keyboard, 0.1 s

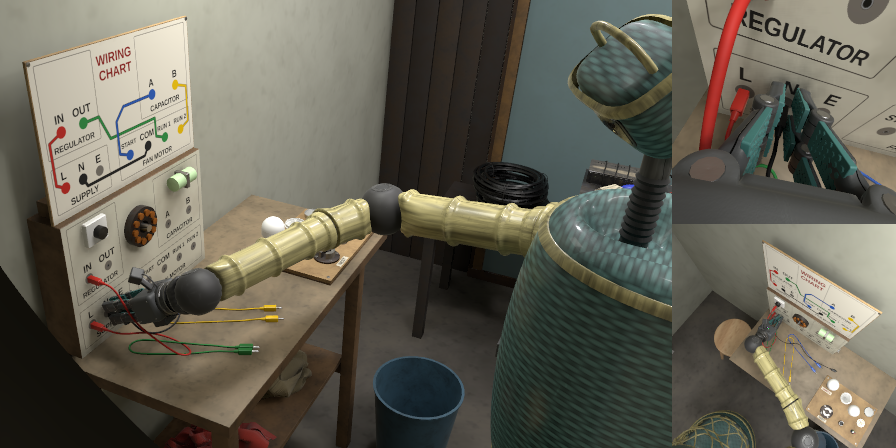R -406 829 1116, -80 48 36, 41 -1 91, 11. Camera 907, 2 48 88, 100 -5 0

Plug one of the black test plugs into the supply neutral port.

> d1 f1 s1 l1 x11
